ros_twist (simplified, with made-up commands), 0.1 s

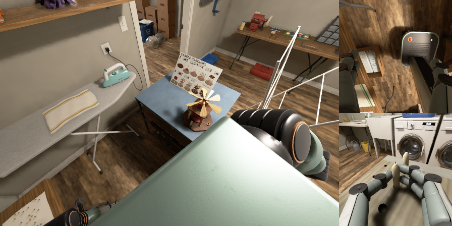R -227 -724 859, -73 -62 -28, -64 76 0, 10, tips 0 -13 146, 12 14 147, -12 14 147. L 224 255 925, 1 4 -100, -3 -100 -4, 126, tips 0 75 145, 12 -74 147, -12 -74 147. Base. Camera 107 -46 1598, 45 -35 -82, -61 -79 0

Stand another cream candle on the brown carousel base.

right_twist: {linear: {x: 0.001, y: 0.000, z: 0.055}, angular: {x: 0.00, y: 0.00, z: 0.00}}
right_gripper: {position: 0.000}
right_thumb: {thumb_x: 0.000, thumb_y: 0.000, thumb_z: 0.000}
right_index: {index_x: 0.000, index_y: 0.000, index_z: 0.000}
right_middle: {middle_x: 0.000, middle_y: 0.000, middle_z: 0.000}
left_twist: {linear: {x: 0.000, y: 0.000, z: 0.000}, angular: {x: 0.00, y: 0.00, z: 0.00}}
left_gripper: {position: 0.126}
left_thumb: {thumb_x: 0.000, thumb_y: 0.000, thumb_z: 0.000}
left_index: {index_x: 0.000, index_y: 0.000, index_z: 0.000}
left_middle: {middle_x: 0.000, middle_y: 0.000, middle_z: 0.000}
cmd_vel: {linear: {x: 0.000, y: 0.000}, angular: {z: 0.00}}
